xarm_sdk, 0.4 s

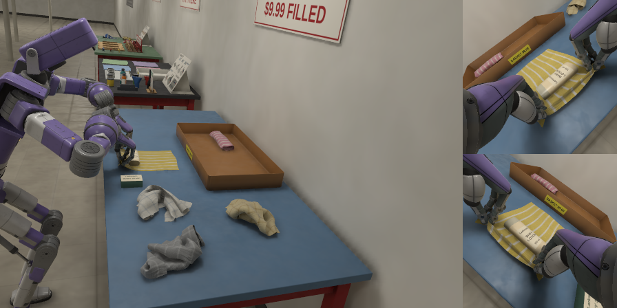R 423 -72 39, -13 7 -99, 97 21 -11, 0, tips 14 40 124, 22 50 126, 3 51 125, -13 47 122. L 427 90 39, -13 -6 -99, -96 24 11, 0, tips 16 -40 124, 22 -51 126, 5 -50 125, -13 -47 122. Base. Camera 329 -1541 694, 34 86 -37, 94 -32 12
right.set_servo_cartesian([423.0, -71.9, 38.7, -173.5, -5.3, 101.5])
right.set_gripper_position(0)
right.move_thumb(14.1, 40.0, 124.3)
right.move_index(22.2, 50.5, 125.7)
right.move_middle(3.5, 51.0, 124.7)
right.move_ring(-12.9, 47.1, 121.8)
left.set_servo_cartesian([426.9, 89.6, 39.1, 173.6, -5.4, -103.2])
left.set_gripper_position(0)
left.move_thumb(16.0, -39.9, 124.3)
left.move_index(21.9, -50.6, 125.8)
left.move_middle(5.5, -49.8, 124.9)
left.move_ring(-12.6, -46.8, 122.0)
base.move(0.0, 0.0, 0.0)

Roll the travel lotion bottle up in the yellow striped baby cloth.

right.set_servo_cartesian([435.6, -72.9, 55.5, -163.7, -7.4, 99.3])
right.move_thumb(19.7, 75.2, 105.5)
right.move_index(18.3, 28.8, 114.8)
right.move_middle(4.7, 41.7, 119.8)
right.move_ring(-12.9, 47.3, 121.8)
left.set_servo_cartesian([439.5, 89.0, 55.7, 163.9, -7.5, -100.8])
left.move_thumb(19.8, -74.6, 106.3)
left.move_index(18.5, -28.7, 115.1)
left.move_middle(5.1, -39.6, 119.6)
left.move_ring(-12.6, -46.7, 122.0)
base.move(0.2, 0.1, 0.0)
